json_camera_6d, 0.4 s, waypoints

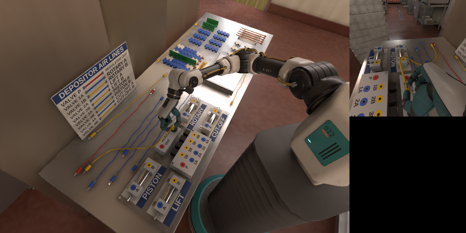R -8 55 856, 29 84 45, -84 45 -30, 3, tips 18 34 106, 19 58 108, 7 45 62, -10 43 56, -22 42 51. Base. Camera 1688, 7 -58 -81
{"arm": {"position": [-0.008, 0.055, 0.856], "rotation": [0.454, 0.299, -0.839, -0.844, 0.446, -0.298], "gripper": 0.003, "thumb": [0.018, 0.034, 0.106], "index": [0.019, 0.058, 0.108], "middle": [0.007, 0.045, 0.062], "ring": [-0.010, 0.043, 0.056], "little": [-0.022, 0.042, 0.051]}, "base": [0.000, 0.000, 0.000]}

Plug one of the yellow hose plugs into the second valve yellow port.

{"arm": {"position": [0.056, 0.113, 0.844], "rotation": [0.526, 0.088, -0.846, -0.767, 0.478, -0.428], "gripper": 0.000, "thumb": [0.019, 0.042, 0.102], "index": [0.020, 0.050, 0.103], "middle": [0.007, 0.045, 0.063], "ring": [-0.010, 0.043, 0.056], "little": [-0.022, 0.042, 0.051]}, "base": [0.000, 0.000, 0.000]}
